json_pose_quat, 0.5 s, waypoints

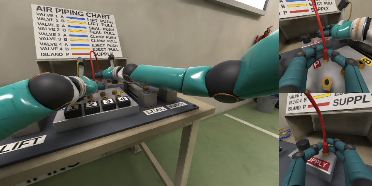R 799 -96 86, 90 42 -14, 42 -91 0, 8, tips 0 -14 144, 12 9 146, -12 13 146. L 651 -55 74, 91 -35 -20, -39 -91 -17, 6, tips 0 11 144, 12 -12 146, -12 -13 147. Base. Head -25 20. Camera 184 -39 192, 85 -40 -34, -42 -91 0
{"right": {"position": [0.799, -0.096, 0.086], "rotation": [0.143, -0.736, -0.161, -0.641], "gripper": 0.008, "thumb": [0.000, -0.014, 0.144], "index": [0.012, 0.009, 0.146], "middle": [-0.012, 0.013, 0.146]}, "left": {"position": [0.651, -0.055, 0.074], "rotation": [0.062, 0.747, -0.207, 0.629], "gripper": 0.006, "thumb": [0.000, 0.011, 0.144], "index": [0.012, -0.012, 0.146], "middle": [-0.012, -0.013, 0.147]}, "base": [0.000, 0.000, 0.000], "head": [-0.435, 0.348]}

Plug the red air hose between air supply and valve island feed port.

{"right": {"position": [0.799, -0.097, 0.089], "rotation": [0.143, -0.743, -0.160, -0.634], "gripper": 0.000, "thumb": [0.000, -0.001, 0.138], "index": [0.012, 0.001, 0.141], "middle": [-0.012, 0.003, 0.141]}, "left": {"position": [0.651, -0.055, 0.069], "rotation": [0.062, 0.751, -0.208, 0.623], "gripper": 0.000, "thumb": [0.000, 0.000, 0.138], "index": [0.012, -0.003, 0.142], "middle": [-0.012, -0.003, 0.142]}, "head": [-0.435, 0.347]}
